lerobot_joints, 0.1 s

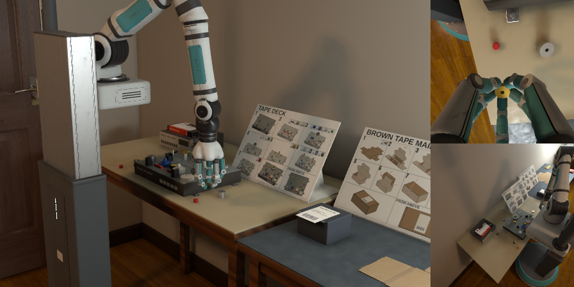R joints 64 46 125 2 9 -6, 228 -346 884, 1 0 -100, 50 -87 0, 20, tips 0 -17 146, 16 -5 146, 11 15 146, -11 15 146, -17 -5 147. Torso joints 843. Base. Camera -816 -1682 1484, 60 75 -26, 78 -63 0
{"j1.pos": 64.4, "j2.pos": 45.6, "j3.pos": 125.1, "j4.pos": 1.5, "j5.pos": 9.0, "j6.pos": -5.6, "grip.pos": 13, "thumb_x.pos": 0.0, "thumb_y.pos": -16.7, "thumb_z.pos": 146.3, "index_x.pos": 16.2, "index_y.pos": -5.1, "index_z.pos": 146.4, "middle_x.pos": 11.0, "middle_y.pos": 15.0, "middle_z.pos": 146.2, "ring_x.pos": -10.9, "ring_y.pos": 15.0, "ring_z.pos": 146.3, "little_x.pos": -17.3, "little_y.pos": -5.1, "little_z.pos": 146.5, "t1.pos": 842.8, "forward.pos": 0.0, "left.pos": 0.0, "turn_left.pos": 0.0}

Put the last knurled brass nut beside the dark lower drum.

{"j1.pos": 63.0, "j2.pos": 42.6, "j3.pos": 127.2, "j4.pos": 1.3, "j5.pos": 10.1, "j6.pos": -8.0, "grip.pos": 3, "thumb_x.pos": 0.0, "thumb_y.pos": -7.1, "thumb_z.pos": 141.5, "index_x.pos": 2.5, "index_y.pos": -0.5, "index_z.pos": 138.5, "middle_x.pos": 2.5, "middle_y.pos": 4.0, "middle_z.pos": 139.1, "ring_x.pos": -3.3, "ring_y.pos": 4.6, "ring_z.pos": 139.5, "little_x.pos": -4.2, "little_y.pos": -0.8, "little_z.pos": 139.2, "t1.pos": 842.8, "forward.pos": 0.0, "left.pos": 0.0, "turn_left.pos": 0.0}
